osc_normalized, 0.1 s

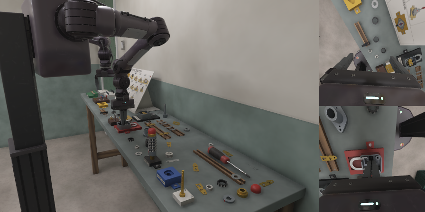R 328 55 44, -1 -1 -100, -99 16 0, 2. L 381 364 171, 0 0 -100, 77 -64 1, 110. Base. Camera -156 -923 411, 57 78 -26, 81 -59 -1

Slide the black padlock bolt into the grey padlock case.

[0.003, 0.003, -0.005, 0.000, 0.000, 0.000, 1.00, -0.002, -0.001, 0.001, 0.000, 0.000, 0.000, -1.00, 0.000, 0.000, 0.000]
